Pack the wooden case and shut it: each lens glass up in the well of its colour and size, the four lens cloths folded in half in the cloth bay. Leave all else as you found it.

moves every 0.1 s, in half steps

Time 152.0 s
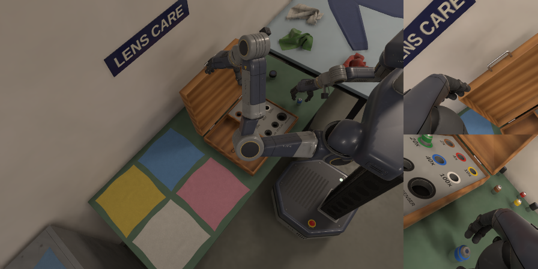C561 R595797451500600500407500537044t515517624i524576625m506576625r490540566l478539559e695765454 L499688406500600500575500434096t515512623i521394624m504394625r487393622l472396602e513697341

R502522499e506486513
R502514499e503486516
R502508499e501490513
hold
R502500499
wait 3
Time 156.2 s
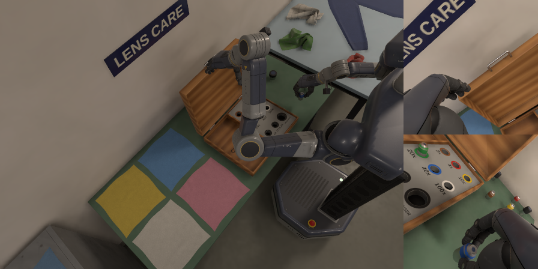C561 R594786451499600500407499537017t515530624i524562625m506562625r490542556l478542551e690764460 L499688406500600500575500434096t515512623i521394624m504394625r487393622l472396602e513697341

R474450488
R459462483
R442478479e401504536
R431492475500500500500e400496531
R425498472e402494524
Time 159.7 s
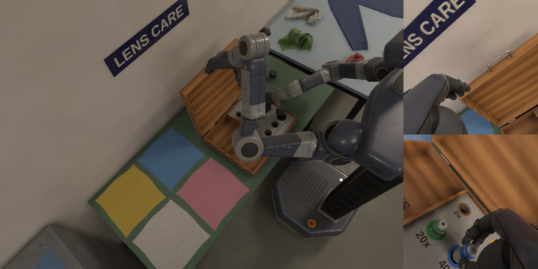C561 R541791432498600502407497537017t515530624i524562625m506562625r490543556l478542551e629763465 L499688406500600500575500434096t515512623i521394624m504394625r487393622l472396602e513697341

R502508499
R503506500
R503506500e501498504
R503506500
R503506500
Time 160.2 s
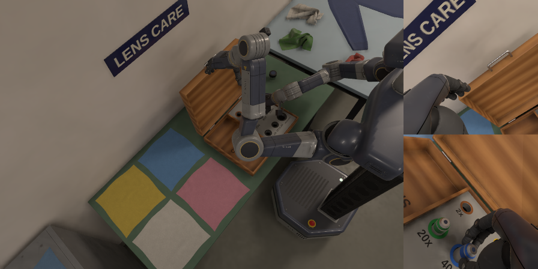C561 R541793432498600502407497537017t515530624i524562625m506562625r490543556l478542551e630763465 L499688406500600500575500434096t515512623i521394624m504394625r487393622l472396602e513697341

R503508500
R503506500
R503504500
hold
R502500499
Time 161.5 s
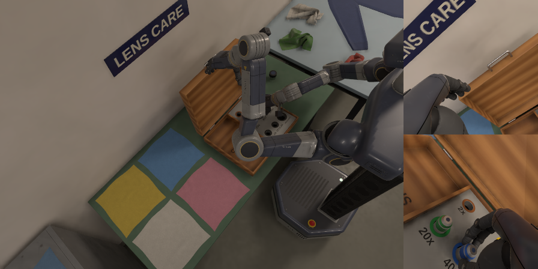C561 R541795432498600502407497537019t515529624i524562625m506562625r490543556l478542551e631764465 L499688406500600500575500434096t515512623i521394624m504394625r487393622l472396602e513697341

Rt500497500i500504500m500504500
Rt500496500i500504500m500504500
Rt500490500i500512500m500512500r500498503l501498502
Rr500497504l500499503
Rr500498506l501498505
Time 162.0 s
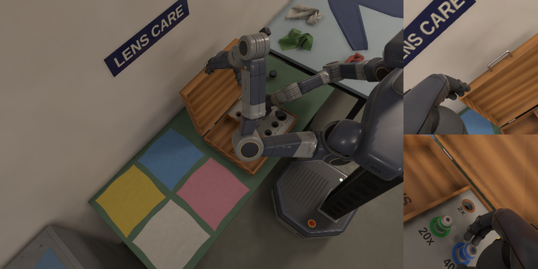C561 R541795432498600502407497537039t515520624i524574625m506574625r490541558l478541553e630764465 L499688406500600500575500434096t515512623i521394624m504394625r487393622l472396602e513697341

Rl500499503
hold
Rr500500502l500500502
Rr500500502
Rr500500502
Rr500500502l501500502
Rr500500502
hold
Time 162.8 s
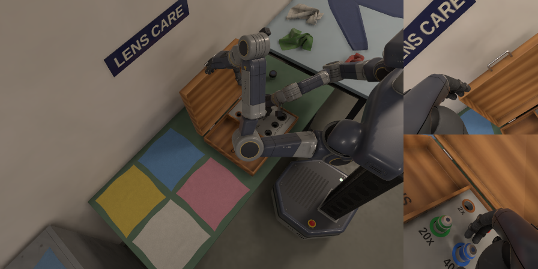C561 R541795432498600502407497537044t515517624i524576625m506576625r490540566l479539559e630764465 L499688406500600500575500434096t515512623i521394624m504394625r487393622l472396602e513697341

R503498500
R503492500
R502484499
R502474499
R503464500
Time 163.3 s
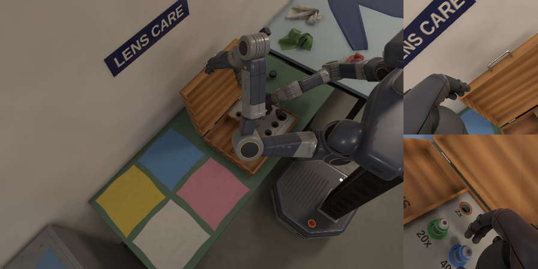C561 R541791432498600502407497537044t515517624i524576625m506576625r490540566l479540559e629763465 L499688406500600500575500434096t515512623i521394624m504394625r487393622l472396602e513697341

R503454500
R506448500
R514446507e489476518
R526450515
R542466527
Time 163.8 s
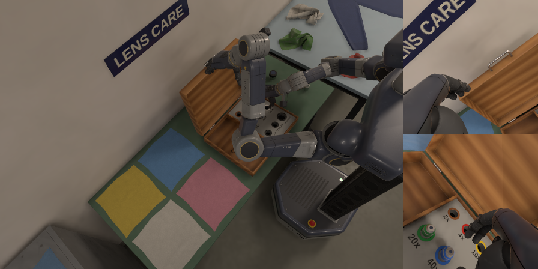C561 R545778434497600502407497537044t515517624i524576625m506576625r490540566l479540559e627758469 L499688406500600500575500434096t515512623i521394624m504394625r487393622l472396602e513697341

R557482535500502500500
R568494542
R573500545499502498500e577518513
R575502546500504497500e582516509
R575502546e584516502
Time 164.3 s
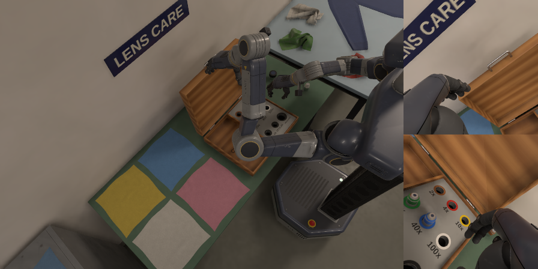C561 R564777446498600502408498539044t515517624i524576625m506576625r490540566l479540559e646763472 L499688406500600500575500434096t515512623i521394624m504394625r487393622l472396602e513697341

R575502546499502498500e587516493
R575502546499502498500e587514488
R573500545499504498500e588510482
R573502545e587506475
R575502546500502497500e587502469
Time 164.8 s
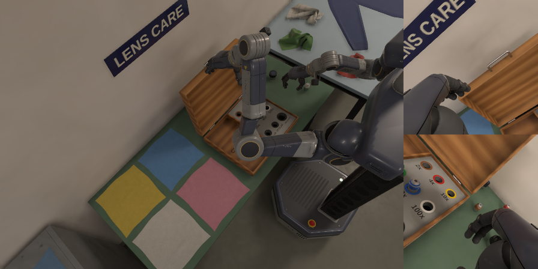C561 R582778457498600501409498541044t515517624i524576625m506576625r490540566l479540559e671767467 L499688406500600500575500434096t515512623i521394624m504394625r487393622l472396602e513697341

R575502546500502497500e586500465
R573502548e582496460
R572502546500504500500e578492456
R569508543
R562514538499502498500
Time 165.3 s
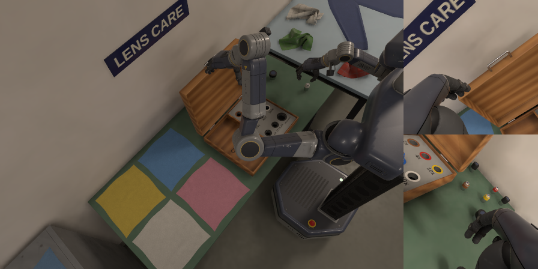C561 R603779471499600501410499544044t515517624i524576625m506576625r490540566l479540559e694766454 L499688406500600500575500434096t515512623i521394624m504394625r487393622l472396602e513697341

R548526527500502497500
R531538518
R516546510500502500500
R508548503e521492479
R504544502e524482497
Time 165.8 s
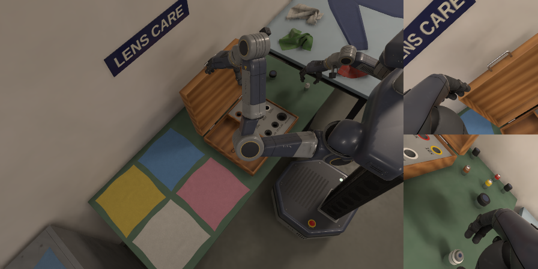C561 R609789475500600500410500545044t515517624i524576625m506576625r490540566l479540559e703765443 L499688406500600500575500434096t515512623i521394624m504394625r487393622l472396602e513697341

R503540500e523474509
R502534499e519476513
R502526499e513480512
R502518499e508484512
R502510499e506486510
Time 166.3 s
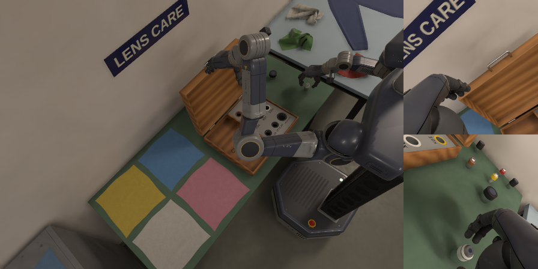C561 R609798475500600500411500545044t515517624i524576625m506576625r490540566l479540559e708759445 L499688406500600500575500434096t515512623i521394624m504394625r487393622l472396602e513697341

R502506499e502492509
Re498498504
hold
hold
Rt500505500i499495500m501495500
hold
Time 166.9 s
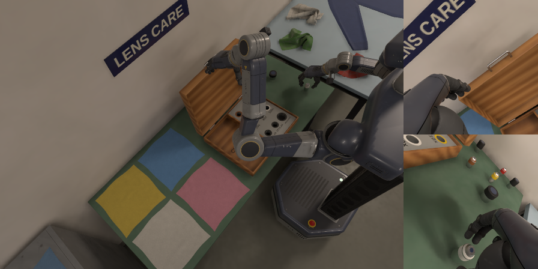C561 R609799475500600500411500545042t515518624i524575625m506575625r490540566l479540559e708758446 L499688406500600500575500434096t515512623i521394624m504394625r487393622l472396602e513697341

R502498499m500495500
Rt500504500i500496500m500495500
Rt500504500i500496500m500495500
Rt500504500i500496500m500495500
Rt500504500i500496500m500495500
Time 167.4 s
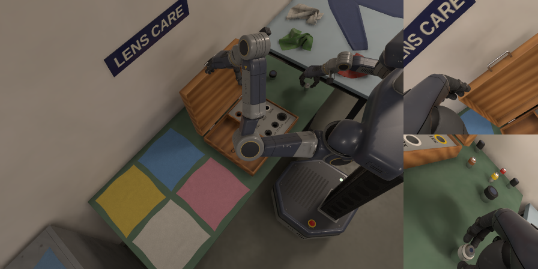C561 R609799475500600500411500545026t515525624i523567625m506566625r490540566l479540559e708758446 L499688406500600500575500434096t515512623i521394624m504394625r487393622l472396602e513697341

Rt500504500i500496500m500495500
Rt500504500i500496500m500495500
Rt500504500i500496500m500495500
Rt500499500i500496500m500495500
Rt500503499i500499500m500499499
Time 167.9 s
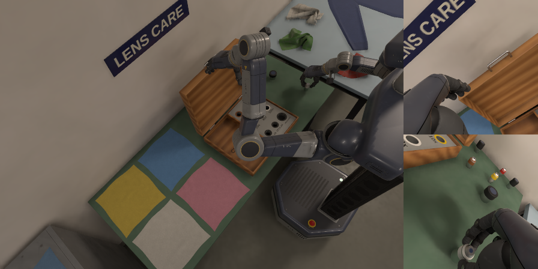C561 R609799475500600500411499545019t515528625i524563625m506561626r490540566l479540559e708758446 L499688406500600500575500434096t515512623i521394624m504394625r487393622l472396602e513697341

Rt501508498i500499499m500498498r500500499l500500499
Rt501513497i499497499m500497498r500500497l500500497
Rt501512497m499495498
Ri499494498m499494497r500500497
Rr500500497l501501498
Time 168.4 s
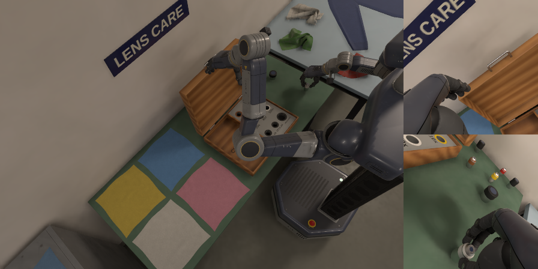C561 R609799475500600500411500545017t515530624i523563625m506560625r490540562l479540556e708758446 L499688406500600500575500434096t515512623i521394624m504394625r487393622l472396602e513697341

Rm500494498l501501498
Rr500500497l501501498
Rm500495499l500500498
Rt500511497r500501497l500500498
R500500497
Rr500501498l500501498
hold
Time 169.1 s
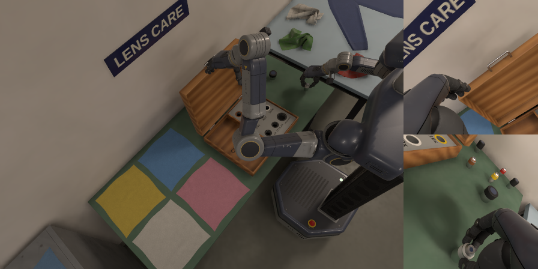C561 R609799475500600500411499545016t515530624i524563625m506560625r490541558l479541553e708758446 L499688406500600500575500434096t515512623i521394624m504394625r487393622l472396602e513697341

hold
R502492499r500501499e501494510
R502484499e503484521
R502474499e505470533
R500464497e505458543
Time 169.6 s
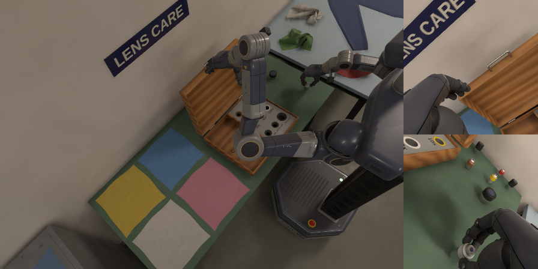C561 R609797475500600500411500545016t515530624i524563625m506560625r490542556l478541551e709755450 L499688406500600500575500434096t515512623i521394624m504394625r487393622l472396602e513697341

R502450499e502454546
R500440497e499464541
R493436492e489476539
R485438489
R467452481
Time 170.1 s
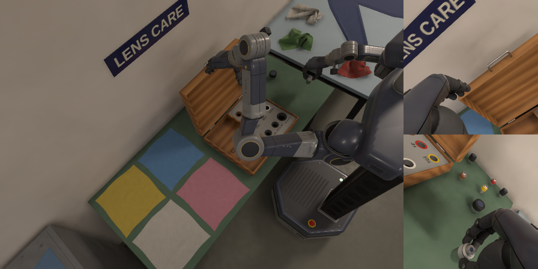C561 R608782474500600500411499545016t515530624i524563625m506560625r490542556l478541551e708746461 L500688406500600500575500434096t515512623i521394624m504394625r487393622l472396602e513697341

R451470471e431520555
R436486463e410530555
R426496458e397524555
R424500455e390516550
R424500455500500500500e388510542
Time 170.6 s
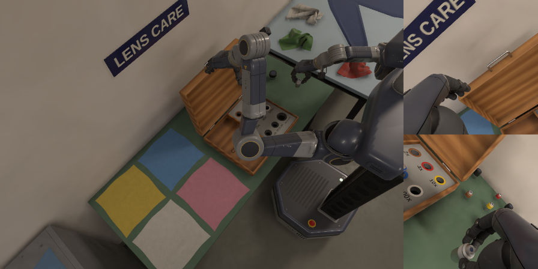C561 R589777464500600500411500545016t515530624i524563625m506560625r490542556l478541551e684751476 L499688407500600500575500434096t515512623i521394624m504394625r487393622l472396602e513697341

R422500453e387506532
R422500453e389504522
R424500455e391500512
R424500455e396498505
R429500458e404494499
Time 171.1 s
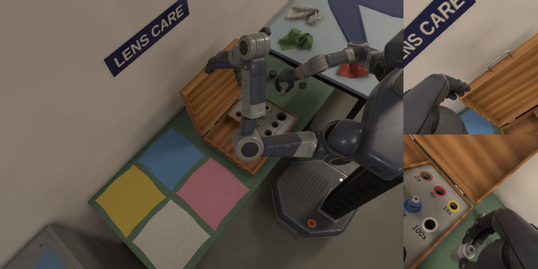C561 R568777452500600500411500545016t515530624i524563625m506560625r490542556l478541551e654752482 L499688406500600500575500434096t515512623i521394624m504394625r487393622l472396602e513697341

R435500461e415492494
R443502465
R451504471
R466512479
R480522486
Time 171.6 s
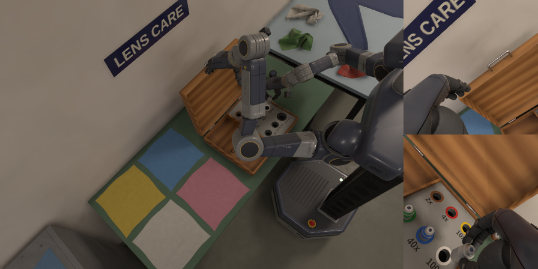C561 R552779444500600500411500545016t515530624i524563625m506560625r490542556l478541551e636751479 L499688406500600500575500434096t515512623i521394624m504394625r487393622l472396602e513697341

R491530492
R497532497
R503528500
R503522500
R503516500e506500500
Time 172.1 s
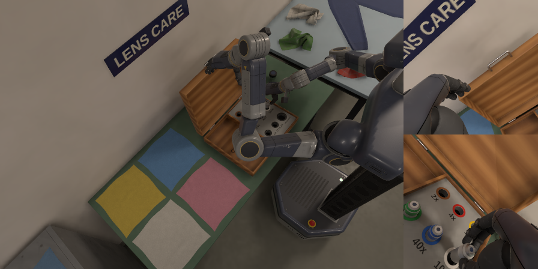C561 R551787443500600500411500545016t515530624i524563625m506560625r490542556l478541551e637754477 L499688406500600500575500434096t515512623i521394624m504394625r487393622l472396602e513697341

R503508500
R503502500
hold
hold
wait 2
R503500500503500500500
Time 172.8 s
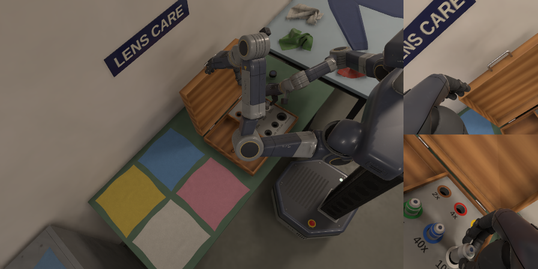C561 R551789443500600500411500545016t515530624i524563625m506560625r490542556l478541551e637754477 L499688406500600500575500434096t515512623i521394624m504394625r487393622l472396602e513697341

hold
R504502499504500502500
R504502499
R503502500
hold
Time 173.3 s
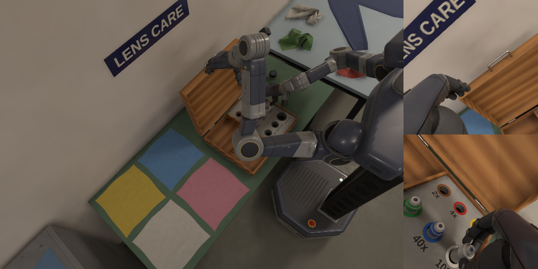C561 R551789443499600503411498545016t515530624i524563625m506560625r490542556l478541551e638754477 L499688406500600500575500434096t515512623i521394624m504394625r487393622l472396602e513697341

R502502499
R502500499
hold
hold
R503500500
hold
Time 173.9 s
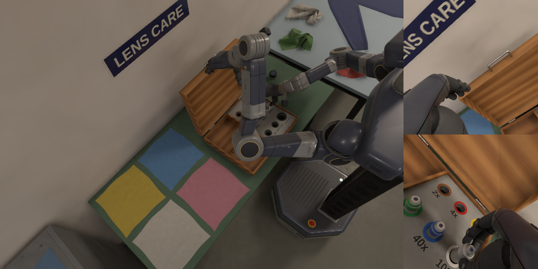C561 R551790443499600503411498545016t515530624i524563625m506560625r490542556l478541551e638755477 L499688406500600500575500434096t515512623i521394624m504394625r487393622l472396602e513697341

R502502499
R502504499
R503508500
R503508500
R503508500
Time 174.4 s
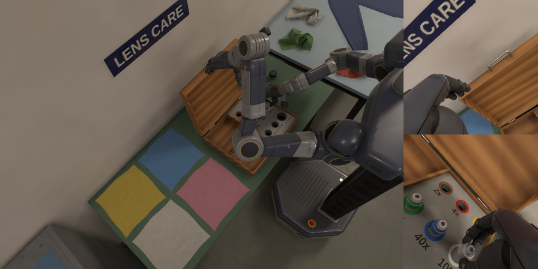C561 R551792443499600503410498545016t515530624i524563625m506560625r490542556l478541551e638756476 L499688406500600500575500434096t515512623i521394624m504394625r487393622l472396602e513697341

R503506500
R501506502
R501504502
R503502500
R502502499
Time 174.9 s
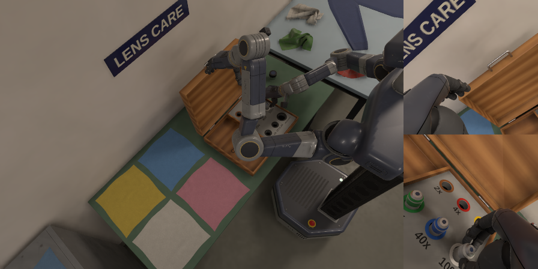C561 R551794444499600503411498545016t515530624i524563625m506560625r490542556l478541551e639756476 L499688406500600500575500434096t515512623i521394624m504394625r487393622l472396602e513697341

R502500499
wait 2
Rt500505499i499497499m500497499
Rt499500500i500499500m500499500
Rt500499500i500502500m500502500
Rt500498500i500503500m500503500
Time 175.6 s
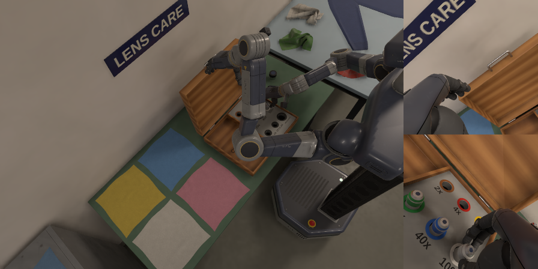C561 R551794443499600503411498545018t515529624i524564625m506560626r490542556l478541551e639756476 L499688406500600500575500434096t515512623i521394624m504394625r487393622l472396602e513697341

Rt500497500i500504500m500504500
Rt500492500i500508500m500511500r500499502l500499501
Rt500490500i500509500m500513500r500497503l500499504
Ri500507500r500499506l500499503
Ri500504500r500499504l501499505
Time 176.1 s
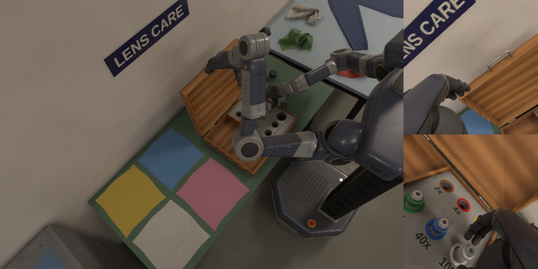C561 R551794443499600503411498545041t515519624i524574625m506575626r490540560l478540554e639756476 L499688406500600500575500434096t515512623i521394624m504394625r487393622l472396602e513697341

Rr500499503l501499504
Rr500500502l501499504
Rr500500502l500500502
Rr500500502
Rr500500502l500500501
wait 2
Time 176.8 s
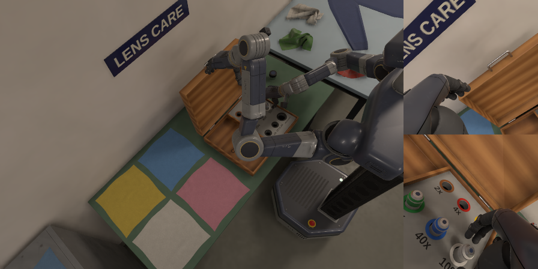C561 R551794443499600503411498545044t515517624i524576625m506576626r490540565l479539560e639756476 L499688406500600500575500434096t515512623i521394624m504394625r487393622l472396602e513697341

R502494499t500492500i500509500m500508499
R502486499t500491500i500510500m500509499
R503474500m500508500
R503464500
R503454500e484478512
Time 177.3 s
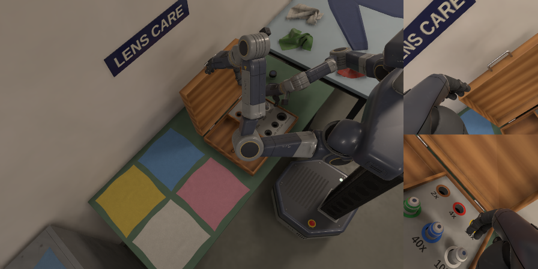C561 R551789444499600503411498545062t514508624i524586625m506585625r490540566l479539560e638755476 L499688406500600500575500434096t515512623i521394624m504394625r487393622l472396602e513697341

R504448502e483472514
R505446512
R508452525
R514468546499500498500
R518484564
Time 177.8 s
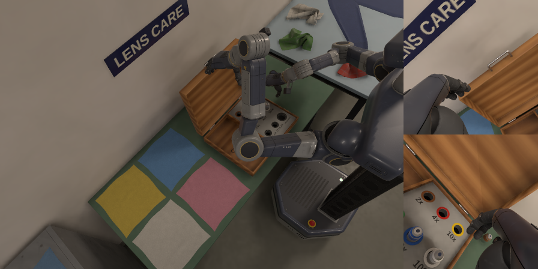C561 R553777449500600503410499545062t514508624i524586625m506586625r490540566l479539560e638749481 L499688406500600500575500434096t515512623i521394624m504394625r487393622l472396602e513697341

R523496575
R523502581e561496516
R524504583497500500500e559494513
R524504583e555496508
R523504581e549496505
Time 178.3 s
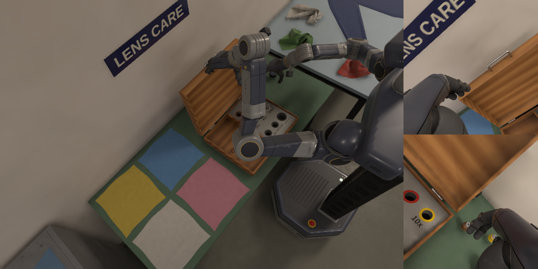C561 R559777473500600501410500544062t514508624i524586625m506586625r490540566l479539560e654748484 L499688406500600500575500434096t515512623i521394624m504394625r487393622l472396602e513697341

R523504581e545494503
R524504583500500500500
R524506580
R522512574
R518520564
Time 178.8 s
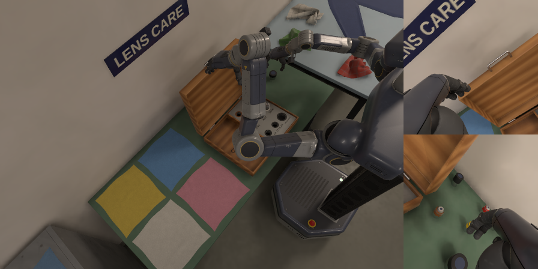C561 R565780495500600501410500544062t514508624i524586625m506586625r490540566l479539560e664748484 L499688406500600500575500434096t515512623i521394624m504394625r487393622l472396602e513697341

R512532545497500500500
R509542529e509512492
R506548513e508514491
R504550502
R502546499
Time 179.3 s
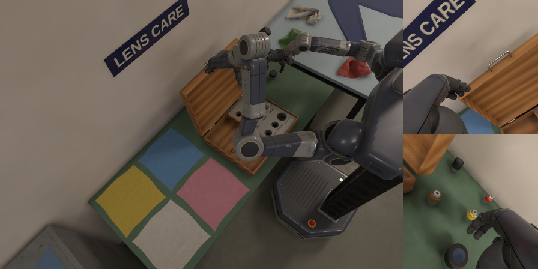C561 R566791500500600499410501544062t514508624i524586625m506586625r490540566l479539560e667751481 L499688406500600500575500434096t515512623i521394624m504394625r487393622l472396602e513697341

R502540499
R502532499
R502528499
R502518499
R502510499
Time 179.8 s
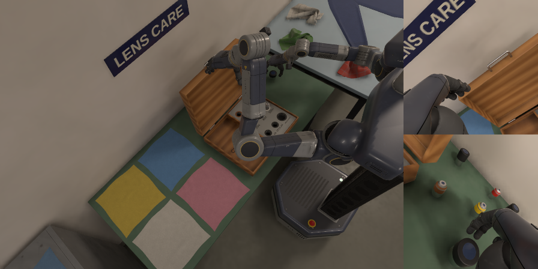C561 R566800501500600499410501544062t514508624i524586625m506586625r490540566l479539560e667755478 L499688406500600500575500434096t515512623i521394624m504394625r487393622l472396602e513697341

R502504499
hold
hold
Rt501505500i500495500m500496500
Ri500494500m500495500
Rt500505500m500495500
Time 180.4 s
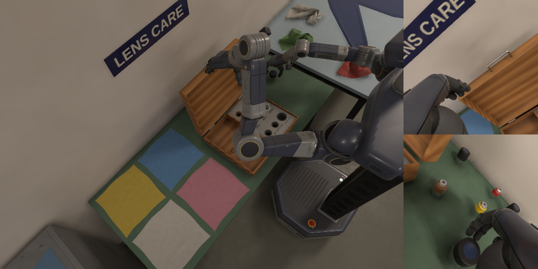C561 R567800501500600499410501544054t515512624i524581625m506582626r490540566l479539560e668756478 L499688406500600500575500434096t515512623i521394624m504394625r487393622l472396602e513697341

Rt500504500i500495500m500495500
Rt500504500i500495500m500495500
Rt500504500i500495500m500495500
Rt500504500i500495500m500495500
Rt500504500i500495500m500495500
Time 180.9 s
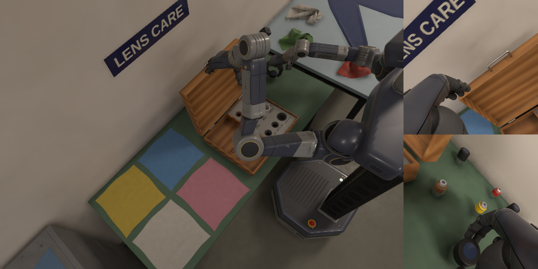C561 R566800501500600499410501544041t515518624i524574625m506574626r490540566l479539560e667756478 L499688406500600500575500434096t515512623i521394624m504394625r487393622l472396602e513697341

Rt500504500i500496500m500495500
Rt500504500i500501500m500495500
Rt500499500i500501500m501497500
Rt500504499i500497500m500498499
Rt500509498i500495499m500496498r500501498l500500498
Rt500507499i500496500m500497499r500500497l501500497
Rt500507499m500497499
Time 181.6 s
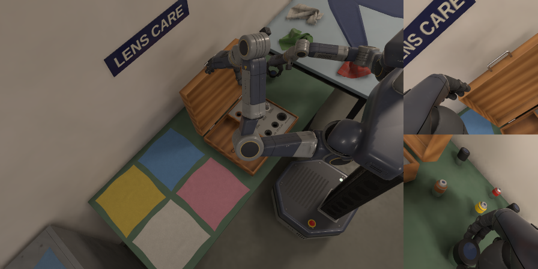C561 R566800501500600499410501544036t515520624i524572625m506571625r490540564l479539558e667756478 L499688406500600500575500434096t515512623i521394624m504394625r487393622l472396602e513697341

Ri499497499m500496499r500500497l501500497
Rt501509499i499495499m500495499r500500497
Rl500500498
Rr500500497l500500498
R502498499m500495498l500500498
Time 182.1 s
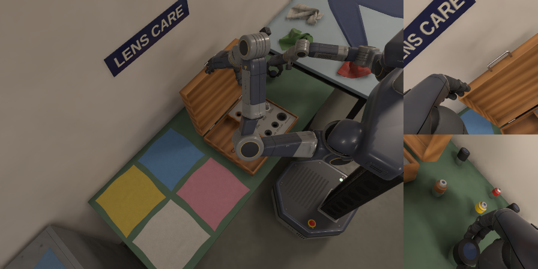C561 R566800501500600499410501544035t515521624i524572625m506571626r491540560l479539554e668756478 L499688406500600500575500434096t515512623i521394624m504394625r487393622l472396602e513697341

R502492499t501510498m500494498r499501498l500501498
R502484499i500495499r499501498l500501498
R502472499
R502462499r500501499l500501499e497480515
R500450497t501511498i499494499r500502499l500501499e497474518
